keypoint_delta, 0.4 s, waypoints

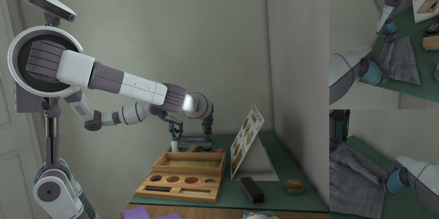R 235 450 1444, 2 100 -1, 28 0 96, 0, tips 20 47 153, 26 65 155, 9 56 79. L 32 423 1490, -1 100 0, -96 -1 -29, 0, tips 21 -45 153, 24 -71 155, 9 -54 93. Base. Camera 475, -2 15 99, 99 13 0

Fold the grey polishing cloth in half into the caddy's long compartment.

R500501500499500499499500499t503512496i502485494m500500500 L521516574500500500500500500i500500500m500500501 B500500500
